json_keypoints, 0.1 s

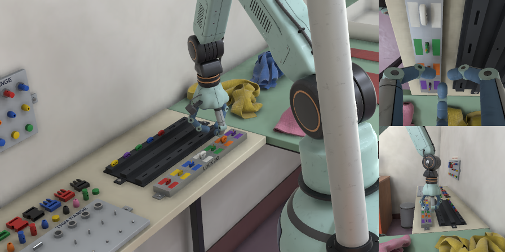R 338 -358 45, -1 -5 -100, 70 -71 3, 22, tips 0 -20 133, 15 10 132, -16 10 132. Base. Camera -176 1067 855, 34 -82 -46, -94 -34 -7
{"arm": {"points": [340.1, -352.2, 164.9, 323.8, -343.5, 44.5, 353.1, -373.5, 45.7], "thumb": [0.0, -19.7, 132.7], "index": [15.4, 10.2, 132.4], "middle": [-15.6, 10.3, 132.1]}, "base": [0.0, 0.0, 0.000]}

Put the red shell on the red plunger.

{"arm": {"points": [388.3, -353.7, 164.4, 370.1, -349.2, 43.9, 400.5, -380.2, 46.0], "thumb": [0.0, -19.6, 132.8], "index": [16.9, 10.1, 132.9], "middle": [-17.1, 11.5, 132.7]}}
